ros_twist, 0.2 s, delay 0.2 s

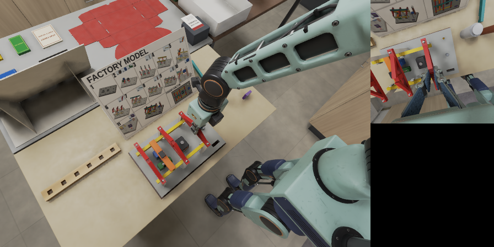R 396 183 167, 0 2 -100, -1 -100 -2, 11. Base. Camera 283 408 741, 24 -32 -92, -63 -77 10

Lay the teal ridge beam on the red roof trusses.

twist: {linear: {x: 0.000, y: 0.000, z: 0.000}, angular: {x: 0.00, y: 0.00, z: 0.00}}
gripper: {position: 0.022}
cmd_vel: {linear: {x: 0.000, y: 0.000}, angular: {z: 0.00}}
